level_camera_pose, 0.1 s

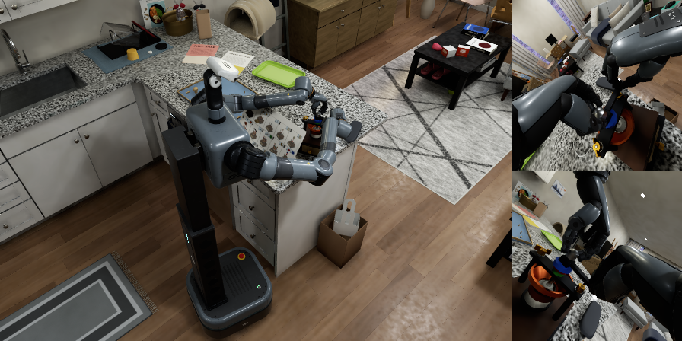R 365 1283 1609, 3 82 57, 5 -57 82, 0, tips 17 37 123, 24 49 123, 6 56 125, -14 43 56. L 295 1266 1651, 0 100 -1, -86 0 -51, 23, tips 17 -26 124, 25 -66 124, 6 -65 124, -13 -41 60. Base. Camera 1494, -2 71 70, 100 2 0
R591821652503582557505443582000t500500500i500500500m500500500r500500500 L574817663500600499414500449023t500500500i500500500m500500500r500500500 B500500500

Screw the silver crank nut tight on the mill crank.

R591821652504582557505443582000t500510497i500497498m500487493 L574817663500600500446500416019t499500500i500504500m500503501r500500506
